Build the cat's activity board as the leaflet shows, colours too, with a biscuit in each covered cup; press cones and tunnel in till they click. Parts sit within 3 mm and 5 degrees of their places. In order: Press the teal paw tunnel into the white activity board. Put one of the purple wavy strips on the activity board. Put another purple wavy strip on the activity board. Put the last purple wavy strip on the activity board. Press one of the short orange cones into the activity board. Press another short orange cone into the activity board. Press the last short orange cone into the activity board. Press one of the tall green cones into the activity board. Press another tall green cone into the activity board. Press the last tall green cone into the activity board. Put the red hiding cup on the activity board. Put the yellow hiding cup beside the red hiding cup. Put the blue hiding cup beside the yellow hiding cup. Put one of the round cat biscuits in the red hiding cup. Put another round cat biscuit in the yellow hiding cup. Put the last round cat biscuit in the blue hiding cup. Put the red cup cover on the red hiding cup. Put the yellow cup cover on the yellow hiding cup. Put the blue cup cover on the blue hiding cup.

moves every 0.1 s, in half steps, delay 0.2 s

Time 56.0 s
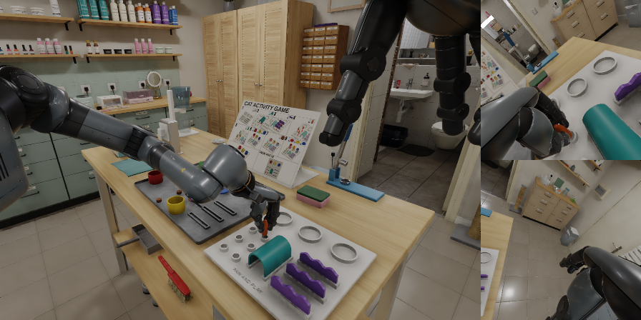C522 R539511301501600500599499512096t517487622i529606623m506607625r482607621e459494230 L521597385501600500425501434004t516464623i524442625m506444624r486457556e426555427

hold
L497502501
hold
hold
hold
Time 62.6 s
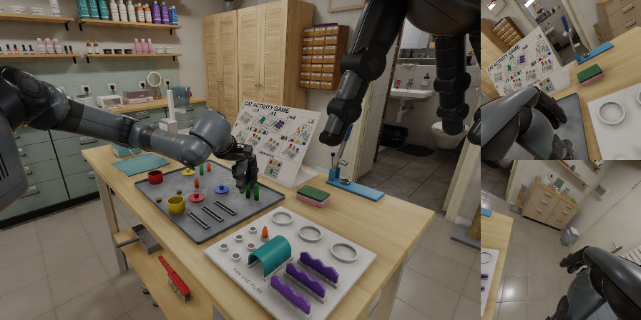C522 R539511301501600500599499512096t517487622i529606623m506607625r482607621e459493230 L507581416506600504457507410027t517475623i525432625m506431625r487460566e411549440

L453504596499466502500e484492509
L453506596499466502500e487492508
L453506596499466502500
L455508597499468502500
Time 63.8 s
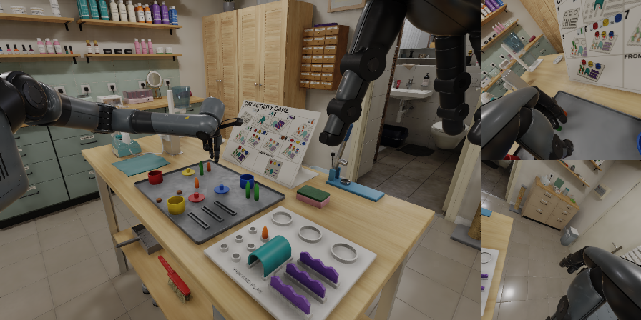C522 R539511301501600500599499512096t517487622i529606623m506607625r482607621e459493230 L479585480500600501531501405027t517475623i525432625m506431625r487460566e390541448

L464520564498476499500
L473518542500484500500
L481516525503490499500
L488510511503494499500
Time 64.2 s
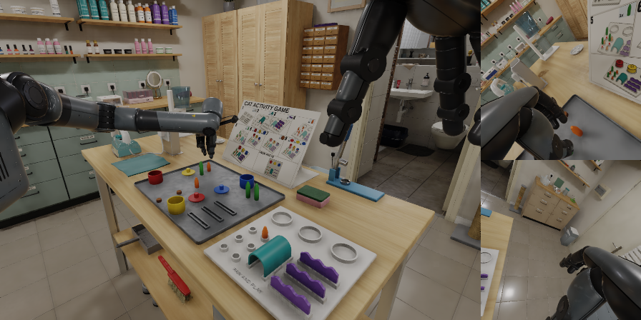C522 R539511301501600500599499512096t517487622i529606623m506607625r482607621e459494230 L472590497500600499549500413027t517475623i525432625m506431625r487460566e391542448

hold
hold
L494512498
L496528501
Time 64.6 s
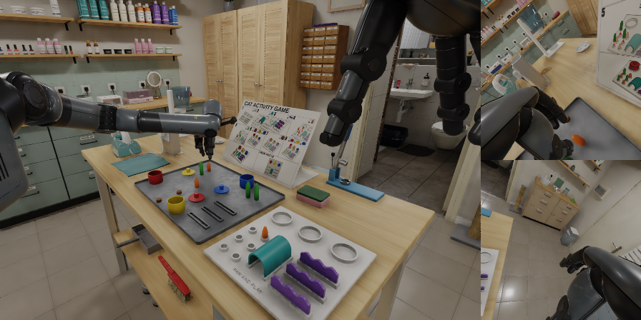C522 R539511301501600500599499512096t517487622i529606623m506607625r482607621e459494230 L471591499500600500552500415027t517475623i525432625m506431625r487460566e391542448

L496544499
L496556499
L496548499
L495534496
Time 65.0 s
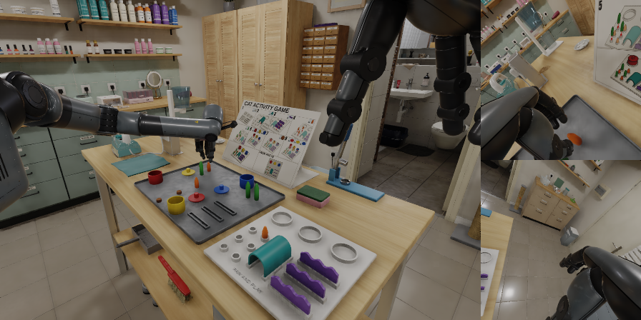C522 R539511301501600500599499512096t517487622i529606623m506607625r482607621e459494230 L471598499500600500552500415027t517475623i525432625m506431625r487460566e393545447

L493516496
hold
hold
Lt500497500i500504500m500503500
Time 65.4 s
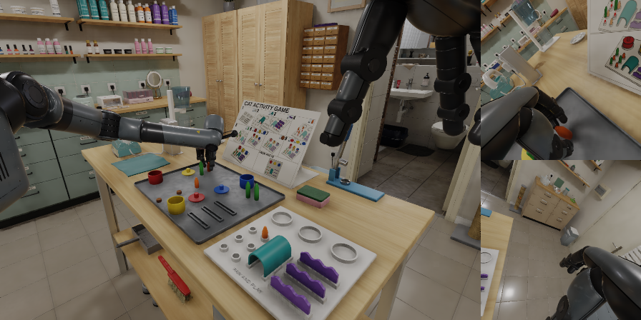C522 R539511301501600500599499512096t517487622i529606623m506607625r482607621e459494230 L471604499500600500552501415027t517475623i525432625m506431625r487460566e393547446

Lt500495500i499506500m500505500
Li499506500m500505500
L494502498t500496500i499507499m500505500
Lt500496500i499507499m500505500
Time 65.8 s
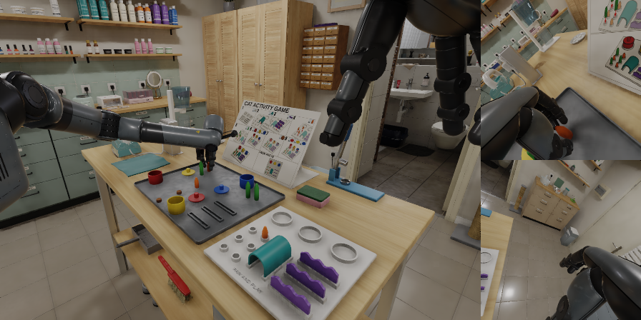C522 R539511301501600500599499512096t517487622i529606623m506607625r482607621e459494230 L471604499500600500552501415020t517472623i525436625m506435625r487460566e393547446

Lm500505500
Lt500496500i500504500m500505500
Lt500501500i500499500m500505500
Lm500505500
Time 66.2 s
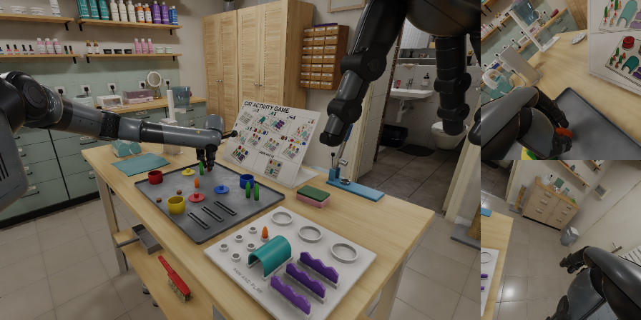C522 R539511301501600500599499512096t517487622i529606623m506607625r482607621e459494230 L471604499500600501552501415011t516469624i524442625m506441625r487460566e393547446

Lt501492498i500505498m500503498
Lt503475492i499512496m500509495r500499498
Lt503472490i499513495m500509494r500500497
L494498498t503472489i499514495m500512494
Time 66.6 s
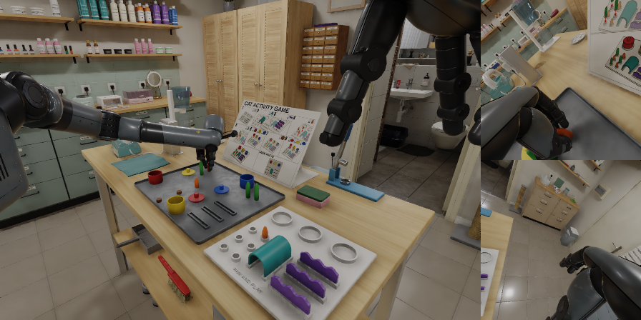C522 R539511301501600500599499512096t517487622i529606623m506607625r482607621e459494230 L471604499500600500552501415009t517469623i524443624m506444625r487460566e393547446

L494488498t504472488i499516494m500513493r500500497
L494474498r500500497
L492456497498502499500e527484503
L495440490498506499500i499516493r500500497
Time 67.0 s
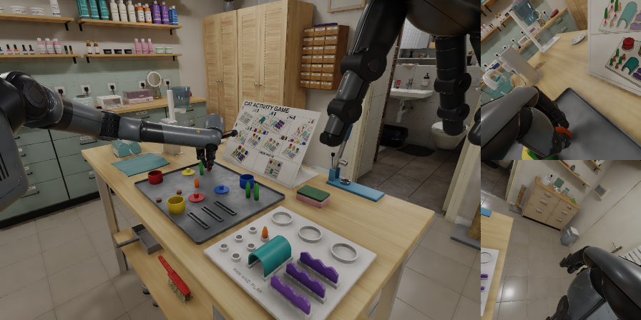C522 R539511301501600500599499512096t517487622i529606623m506607625r482607621e459494230 L471602499500600500552501415006t516465623i524443625m506443624r487460563e393546446

L505440461500516500500t504471487i499517493m500515492
L513452430500526500500t504473488i499516493m500514493r500499497
L519466413498532499500t504471487i499517493m500515492
L522480404497534501500t505467484i498519491m500517490r500499498
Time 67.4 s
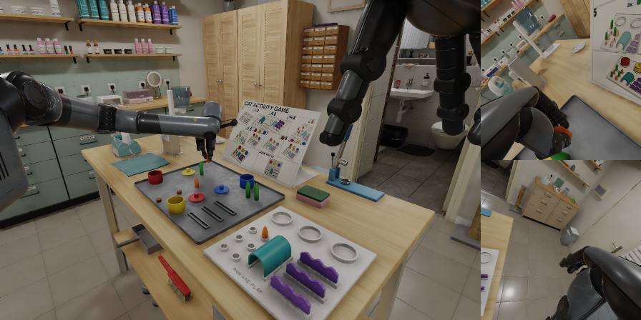C522 R539511301501600500599499512096t517487622i529606623m506607625r482607621e459494230 L473590494500600500544500410005t516465623i524443625m506443624r487460559e389541448

L523490402498532499500t505464481i498521490m500518489r500499499e527510494
L523494402498532499500t506462479i498522489m500519488r500499499e529508495
L522498404500532500500r500499499e539514492
L522500404500532500500t506463480m500520488e544520489
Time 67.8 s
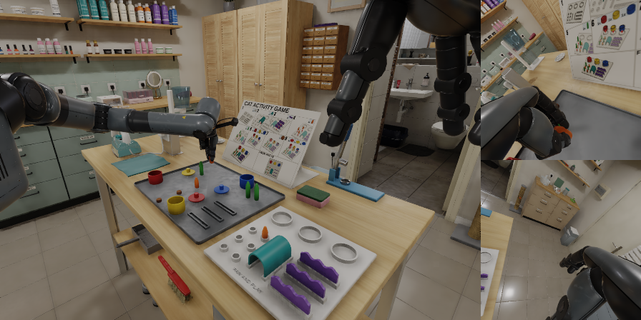C522 R539511301501600500599499512096t517487622i529606623m506607625r482607621e459493230 L479585473500600500520500402005t516465623i524443625m506443624r487458557e387541448

L525504401497534501500t506466482i498521490m500519489e548522489
L525506401498532499500t504472487i499517492m500515491r500499499e551522488
L525506403498532499500r500499500
L524506405498532499500t504473488i499517493m500515492
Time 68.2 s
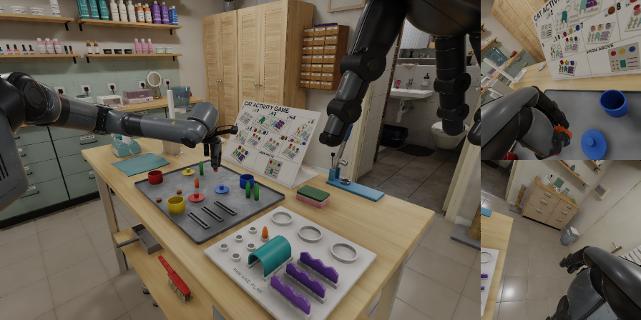C522 R539511301501600500599499512096t517487622i529606623m506607625r482607621e459494230 L485585452500600501494501400005t516465623i524443625m506443625r486458556e391544447

L522510404498532499500i499516493m500514492
L522510404498532499500t505472488i499517493m500515492
L525512403498534499500e561522474
L526514403498534499500t504474489m500514493e564518473
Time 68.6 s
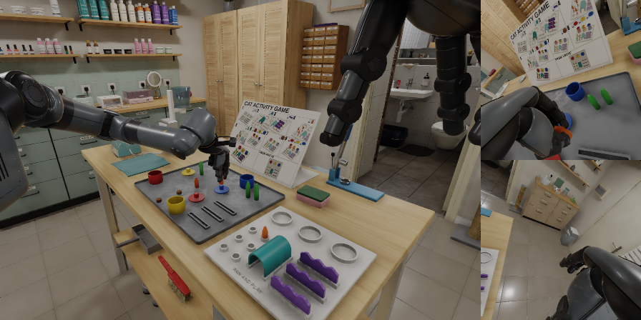C522 R539511301501600500599499512096t517487622i529606623m506607625r482607621e459494230 L491587430500600501470501405005t516465623i524443625m506443624r486457556e398549444

L524514405498532499500t504472487m500515492e563522469
L524516405498532499500t504472488e562524466
L524518405498532499500t504474489m500514493e563522464
L523520407498532499500t504472488i499518492m500515492e560520461
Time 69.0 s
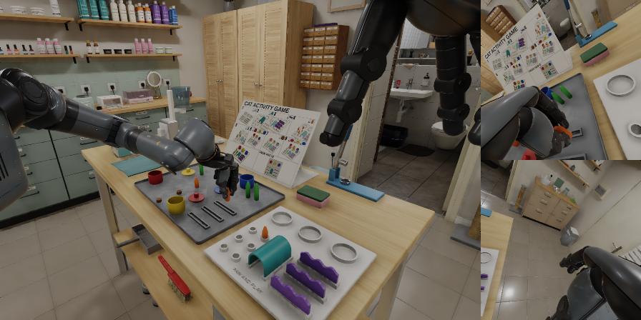C522 R539511301501600500599499512096t517487622i529606623m506607625r482607621e459493230 L498589409500600500447500415005t516465623i524443625m506443624r486457556e407552440

L521520420498528499500e553516463
L515522437498522499500t505468485i498520491m500517491
L508522458499516497500t506464481i498522489m500519489
L501520477501510498500t505465483i498521490m500518490
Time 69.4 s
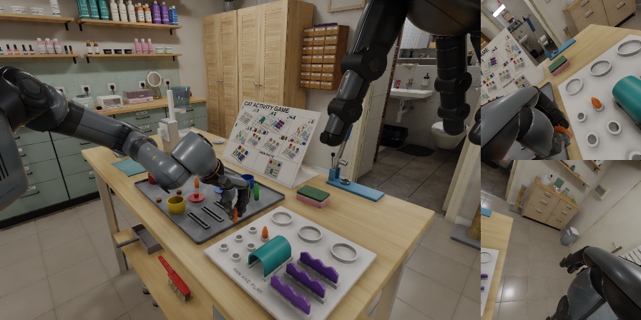C522 R540511300501600500599499512096t517487622i529606623m506607625r482607621e459493230 L503594390499600500429500429005t516465623i524443625m506443624r486457556e415556434

L499512491500504500500t505469485i498519491m500516491
L497506497t504474489i499516493m500514493
hold
hold
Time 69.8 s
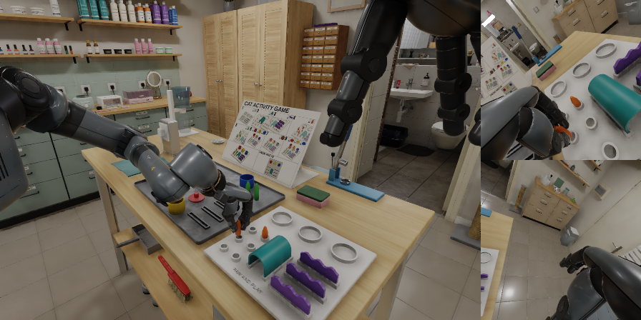C522 R539511301501600500599499512096t517487622i529606623m506607625r482607621e459493230 L504597385500600500425500434005t516465623i524443624m506443624r486457556e416557432

hold
hold
L497502501
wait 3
L496506499504500495500
L497510497507500492500
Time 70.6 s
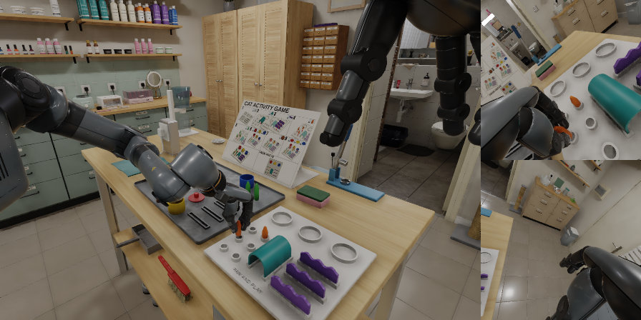C522 R539511301501600500599499512096t517487622i529606623m506607625r482607621e459493230 L504597385500600500425500434005t516465623i524443624m506443625r486457556e416557433

L497510497
L497510501503500499500
L499510504
L499508504
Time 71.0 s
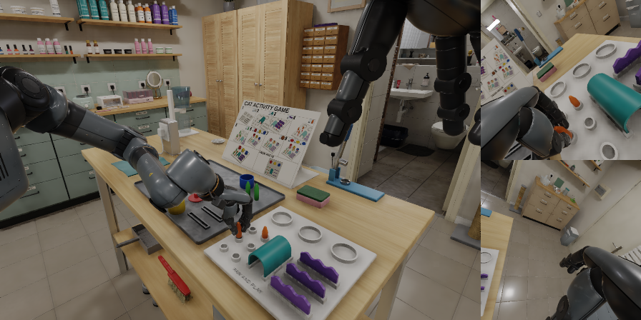C522 R539511300501600500599499512096t517487622i529606623m506607625r482607621e459493230 L505599385503600503425505434005t516465623i524443624m506443625r486457556e415558432

L497506503
L497508503t505470486i498519491m500515491
L497508501t505466483i498521490m500517490
L497508501t506463480i498523488m500519488
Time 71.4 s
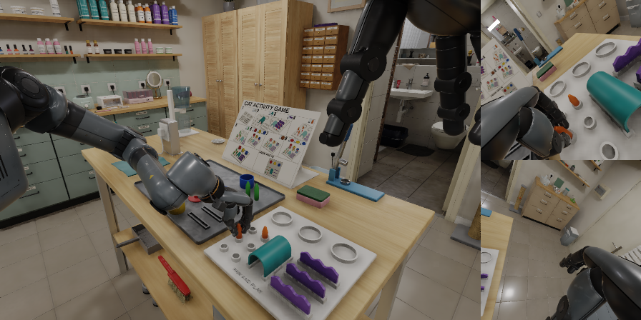C522 R539511300501600500599499512096t517487622i529606623m506607625r482607621e459493230 L505600386503600503425505434005t516465623i524443624m506444625r486457556e415558432

R496500501 Lm500519489
L496502501
Li498522489
hold
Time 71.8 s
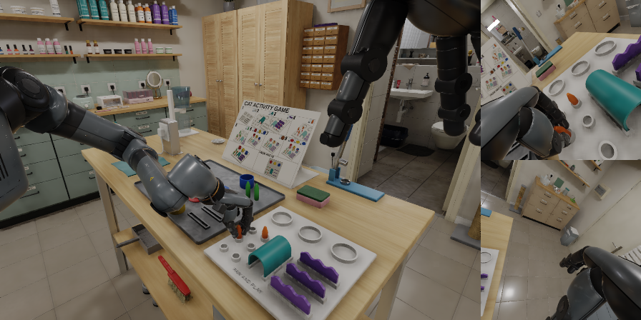C522 R539511300501600500599499512096t517487622i529606623m506607625r482607621e459493230 L505601385503600503425505434005t516465623i524444624m506444624r486457556e415558432

L497504501
L497512501
L496522501
L496528501
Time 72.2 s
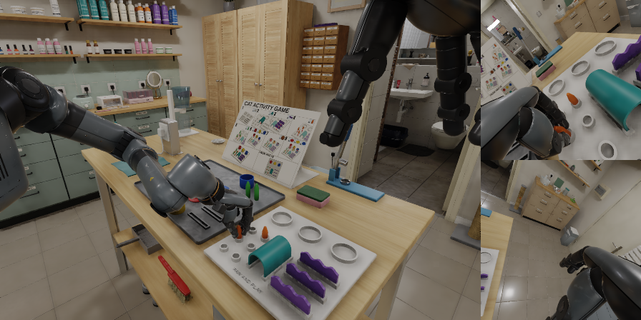C522 R539511300501600500599499512096t517487622i529606623m506607625r482607621e459493230 L505601385504600503425505434005t516465623i524444624m506444624r486457556e415558432

R498502499 L496536501
Lt506462479i498521490
hold
L497522501
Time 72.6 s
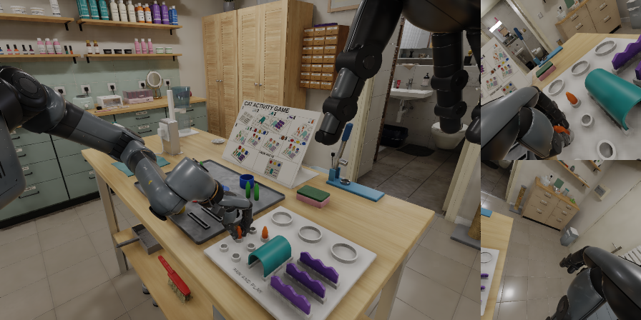C522 R538511300501600500599499512096t517487622i529606623m506607625r482607621e459493230 L505602385505600504425507434004t516465622i524444624m506444624r486457556e415559432

L497512501e519496494
L497504501
L497498501
L497496501
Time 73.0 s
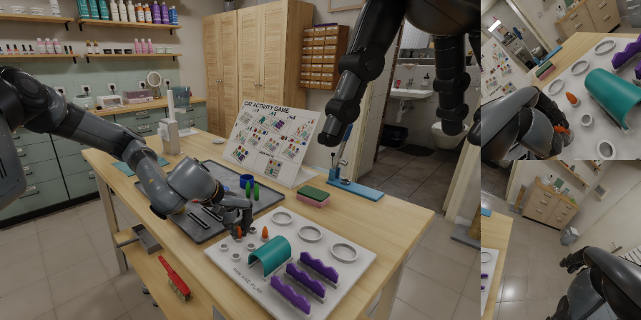C522 R539511300501600500599499512096t517487622i529606623m506607625r482607621e459494230 L505602385504600504425505434005t516465622i524444624m506443624r486457556e415558432

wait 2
Lt503479492i499511496m500510495
R496500501 Lt500500499i500501500m500501500
Lt500501500i500499500m500499500
L496498501t500501500i500499500m500498500
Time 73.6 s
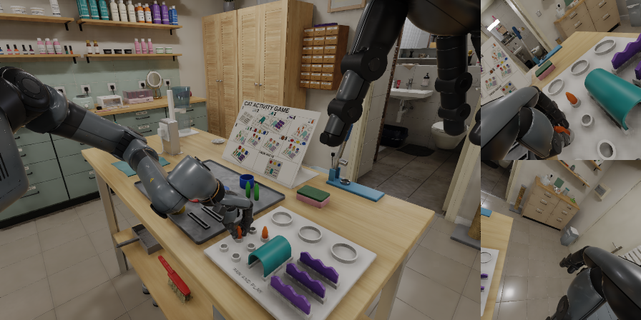C522 R539511300501600500599499512096t517487622i529606623m506607625r482607621e459493230 L505602385503600504425505434006t516466623i524443625m506443625r486457556e415558432

Lt500501500i500498500m500498500
L496500501i500498500m500497500
Lt500505500i501492499m500493500r500502504
L496502499t500506500i501492499r500501505
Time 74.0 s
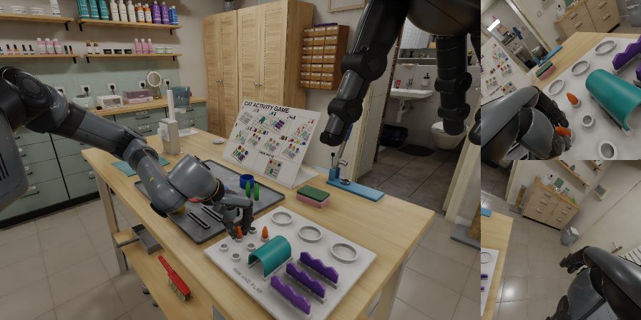C522 R539511301501600500599499512096t517487622i529606623m506607625r482607621e459493230 L505601386503600504425505434012t516469623i525440625m506441625r486457556e415558432

Lt501504501i501495500r500501505
Lt501501501r500501505
L498494499r500501505
L498480499t500499500r500501504
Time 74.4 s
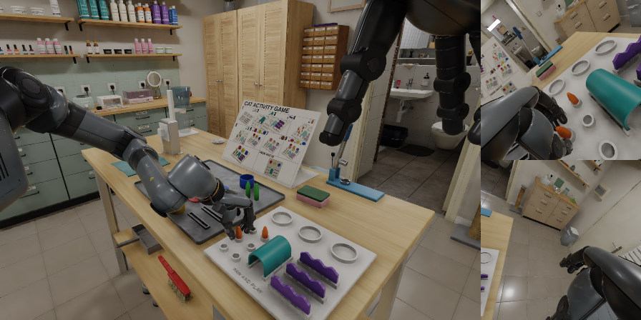C522 R539511301501600500599499512096t517487622i529606623m506607625r482607621e459493230 L505601386503600504425505434023t517474624i525433625m506434625r487458562e415558432

L498462499t500501500i500498500m500497500r500501503
L496444501500496500500t500502500
L491436520500488500500
L485438550500476500500e512480508
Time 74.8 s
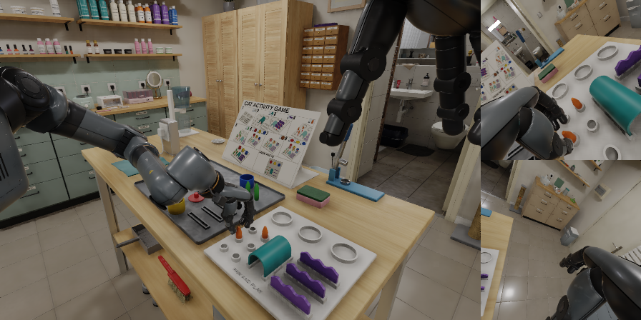C522 R539511301501600500599499512096t517487622i529606623m506607625r482607621e459493230 L505593386504600503426505433025t517474624i525432625m506432625r487460567e416556433

L476452576499468502500e499478516
L469468593499466502500
L463486597499468502500
L458494600499466502500
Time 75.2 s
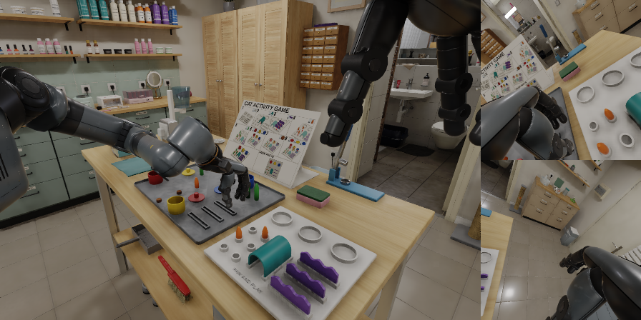C522 R539511300501600500599499512096t517487622i529606623m506607625r482607621e459494230 L500582401502600503442504419027t517475624i525432625m506431625r487460567e412552438

L455500597499466502500
L453502596500466500500e469484517
L450506593502466501500e470484515
L444510591499466502500e469490511
